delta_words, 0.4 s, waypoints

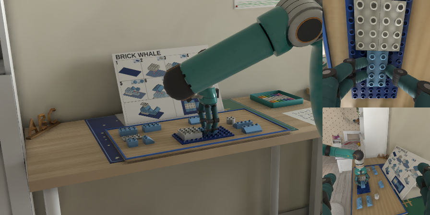R 509 107 1463, -99 12 -8, -9 -6 99, 126, tips 0 -75 146, 12 74 147, -12 74 147. L 134 448 1327, -1 100 5, -31 -5 95, 25, tips 0 22 145, 12 -20 145, -12 -20 145. Base. Camera 1228, -1 27 96, 100 5 0

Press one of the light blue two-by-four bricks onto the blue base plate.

R left 1 up 1 away 1 L right 0 close 12t500501501i500500500m500500500 B500500500
